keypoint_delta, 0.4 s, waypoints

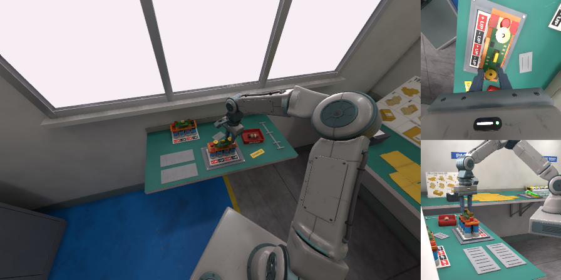R 106 572 492, -1 100 0, -57 0 82, 31. Base. Head 32 50. Camera 694, 0 76 65, 100 0 0

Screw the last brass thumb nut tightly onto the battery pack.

R500499500522500540478500461 B500500500
